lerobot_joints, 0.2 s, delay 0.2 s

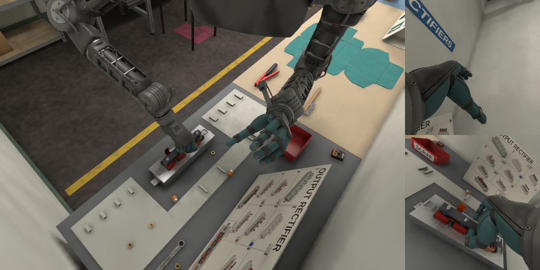R joints 41 57 -91 121 37 -34 10, 307 -106 63, -2 -2 -100, 39 92 -3, 15, tips 17 25 106, 17 68 108, 7 43 74, -10 40 65. L joints -25 3 -15 134 35 0 4, 460 93 395, 77 -62 -15, -50 -44 -75, 96, tips 15 12 123, 21 -106 124, 4 -106 125, -13 -107 122. Torso joints 487. Base. Camera 745 87 805, -56 -16 -81, -30 95 3
{"right_j1.pos": 40.7, "right_j2.pos": 57.5, "right_j3.pos": -91.3, "right_j4.pos": 121.2, "right_j5.pos": 37.5, "right_j6.pos": -34.5, "right_j7.pos": 9.5, "right_grip.pos": 16, "right_thumb_x.pos": 17.0, "right_thumb_y.pos": 25.4, "right_thumb_z.pos": 106.4, "right_index_x.pos": 17.5, "right_index_y.pos": 68.3, "right_index_z.pos": 107.8, "right_middle_x.pos": 6.5, "right_middle_y.pos": 43.3, "right_middle_z.pos": 73.5, "right_ring_x.pos": -9.8, "right_ring_y.pos": 40.2, "right_ring_z.pos": 65.4, "left_j1.pos": -24.7, "left_j2.pos": 3.1, "left_j3.pos": -14.8, "left_j4.pos": 134.1, "left_j5.pos": 35.4, "left_j6.pos": -0.4, "left_j7.pos": 4.4, "left_grip.pos": 100, "left_thumb_x.pos": 15.0, "left_thumb_y.pos": 12.0, "left_thumb_z.pos": 123.1, "left_index_x.pos": 21.1, "left_index_y.pos": -105.7, "left_index_z.pos": 124.2, "left_middle_x.pos": 4.0, "left_middle_y.pos": -106.2, "left_middle_z.pos": 125.3, "left_ring_x.pos": -12.6, "left_ring_y.pos": -106.9, "left_ring_z.pos": 121.5, "t1.pos": 487.1, "forward.pos": 0.0, "left.pos": 0.0, "turn_left.pos": 0.0}

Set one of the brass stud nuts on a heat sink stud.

{"right_j1.pos": 42.1, "right_j2.pos": 58.5, "right_j3.pos": -90.7, "right_j4.pos": 123.6, "right_j5.pos": 39.1, "right_j6.pos": -36.2, "right_j7.pos": 9.4, "right_grip.pos": 16, "right_thumb_x.pos": 16.9, "right_thumb_y.pos": 25.5, "right_thumb_z.pos": 106.4, "right_index_x.pos": 17.6, "right_index_y.pos": 68.7, "right_index_z.pos": 107.8, "right_middle_x.pos": 6.5, "right_middle_y.pos": 43.2, "right_middle_z.pos": 73.7, "right_ring_x.pos": -9.8, "right_ring_y.pos": 40.4, "right_ring_z.pos": 66.0, "left_j1.pos": -24.7, "left_j2.pos": 3.1, "left_j3.pos": -14.8, "left_j4.pos": 134.1, "left_j5.pos": 35.4, "left_j6.pos": -0.4, "left_j7.pos": 4.4, "left_grip.pos": 100, "left_thumb_x.pos": 15.0, "left_thumb_y.pos": 12.0, "left_thumb_z.pos": 123.1, "left_index_x.pos": 21.1, "left_index_y.pos": -105.6, "left_index_z.pos": 124.2, "left_middle_x.pos": 4.0, "left_middle_y.pos": -106.2, "left_middle_z.pos": 125.3, "left_ring_x.pos": -12.6, "left_ring_y.pos": -106.9, "left_ring_z.pos": 121.5, "t1.pos": 487.1, "forward.pos": 0.0, "left.pos": 0.0, "turn_left.pos": 0.0}
